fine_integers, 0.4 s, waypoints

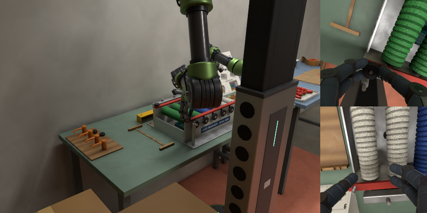R 404 -300 165, 0 0 -100, 0 100 0, 53, tips 0 -35 145, 12 35 147, -12 35 147. L 226 73 136, 0 0 -100, 27 -96 0, 18, tips 0 16 145, 12 -18 146, -12 -20 146. Base. Camera -655 990 719, 71 -59 -39, -65 -76 0
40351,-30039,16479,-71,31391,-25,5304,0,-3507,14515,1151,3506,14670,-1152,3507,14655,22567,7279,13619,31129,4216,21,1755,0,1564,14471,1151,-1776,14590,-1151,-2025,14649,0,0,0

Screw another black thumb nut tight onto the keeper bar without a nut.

40273,-30057,16502,-71,31393,-29,5341,0,-3533,14518,1151,3506,14667,-1152,3510,14652,22189,7237,13599,31086,-4573,4,282,0,-433,13572,1151,-379,14091,-1151,-134,13956,-1,0,0
